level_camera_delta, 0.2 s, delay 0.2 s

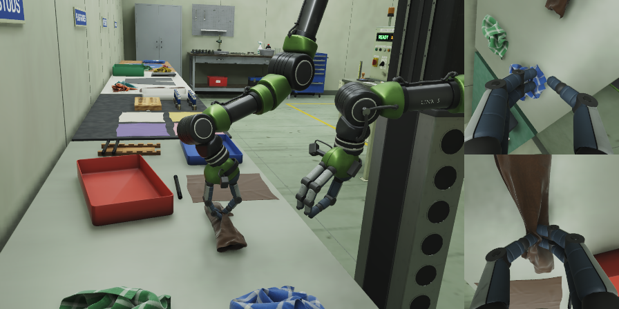R -17 452 974, -3 100 0, -98 -3 -20, 0, tips 0 -13 143, 12 -1 144, -12 -1 144. L 176 345 786, -54 81 -25, 61 57 55, 17, tips 0 17 146, 12 -16 146, -12 -16 147. Base. Camera 1316, 1 29 96, 100 -4 0

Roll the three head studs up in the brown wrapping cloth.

R500494500500499501500t500515493i500489494m500490494 L500500500500500500501t500500500i500499500m500500500 B500500500
